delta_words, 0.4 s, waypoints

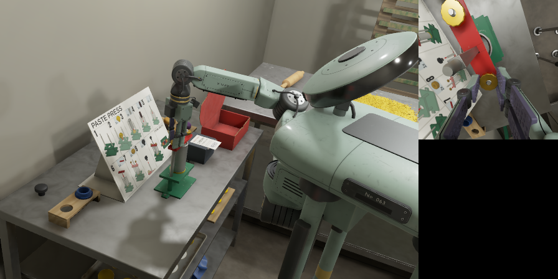R -31 656 1215, -1 100 0, 68 1 -73, 27. Base. Camera 1654, 6 46 88, 99 -13 0

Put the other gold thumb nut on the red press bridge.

R right 1 near 1 cw 21 tipright 1 open 10 B500500500
